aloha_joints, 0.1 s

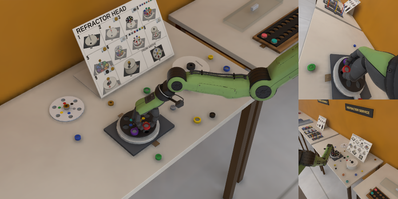R joints 37 -9 60 -61 -12, 677 -54 71, 0 0 -100, 97 25 0, 21, tips 16 28 124, 24 65 126, 7 64 125, -11 43 56. Torso joints 827. Base. Camera 536 1045 1286, 8 -71 -70, -99 -13 1
[0.648, -0.150, 1.047, -1.069, -0.206, 0.22, 0.016, 0.028, 0.124, 0.024, 0.065, 0.126, 0.007, 0.064, 0.125, -0.011, 0.043, 0.056, 0.827, 0.000, 0.000, 0.000]

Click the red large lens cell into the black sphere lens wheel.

[0.641, -0.148, 1.034, -1.038, -0.182, 0.07, 0.018, 0.047, 0.118, 0.023, 0.056, 0.123, 0.006, 0.055, 0.122, -0.011, 0.043, 0.056, 0.827, 0.000, 0.000, 0.000]
